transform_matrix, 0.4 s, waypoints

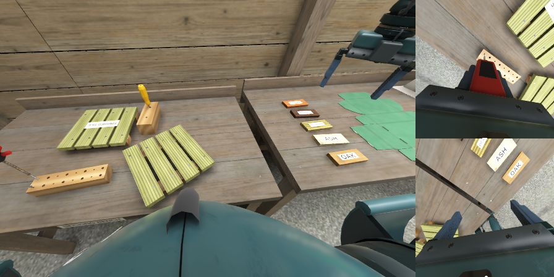R 421 -443 317, 1 1 -100, -64 -77 -1, 110. L 410 561 223, 2 2 -100, 47 -88 0, 42. Base. Camera 108 -9 503, 67 -8 -73, -12 -99 0
right matrix: 0.771 -0.637 0.008 0.421 -0.637 -0.771 0.007 -0.443 0.001 -0.011 -1.000 0.317; gripper: 0.110
left matrix: 0.880 0.474 0.021 0.410 0.474 -0.881 0.015 0.561 0.026 -0.004 -1.000 0.223; gripper: 0.042
base: 0.000 0.000 0.000

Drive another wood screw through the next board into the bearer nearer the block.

right matrix: 0.771 -0.637 0.008 0.421 -0.637 -0.771 0.008 -0.443 0.001 -0.011 -1.000 0.317
left matrix: 0.880 0.474 0.021 0.410 0.474 -0.880 0.016 0.560 0.027 -0.004 -1.000 0.242; gripper: 0.032
